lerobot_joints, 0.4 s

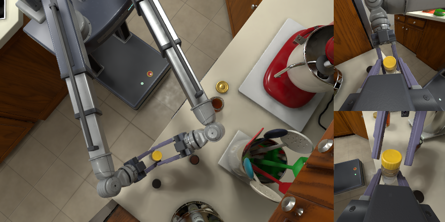R joints 34 121 121 42 -100 -98, 635 -381 986, 23 64 -73, 93 -37 -3, 42. L joints -27 179 202 63 -93 -93, 643 -367 1050, -44 -77 -46, -86 50 -2, 49. Torso joints 670. Camera 650 -319 1887, -10 13 -99, 80 60 0
{"right_j1.pos": 34.4, "right_j2.pos": 121.2, "right_j3.pos": 120.8, "right_j4.pos": 42.3, "right_j5.pos": -99.9, "right_j6.pos": -98.4, "right_grip.pos": 53, "left_j1.pos": -26.8, "left_j2.pos": 178.9, "left_j3.pos": 202.3, "left_j4.pos": 62.8, "left_j5.pos": -92.5, "left_j6.pos": -92.5, "left_grip.pos": 61, "t1.pos": 670.5}

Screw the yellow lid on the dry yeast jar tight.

{"right_j1.pos": 34.7, "right_j2.pos": 89.4, "right_j3.pos": 89.0, "right_j4.pos": 42.8, "right_j5.pos": -84.8, "right_j6.pos": -88.3, "right_grip.pos": 40, "left_j1.pos": -27.2, "left_j2.pos": 150.7, "left_j3.pos": 173.8, "left_j4.pos": 62.4, "left_j5.pos": -78.6, "left_j6.pos": -80.8, "left_grip.pos": 61, "t1.pos": 670.8}
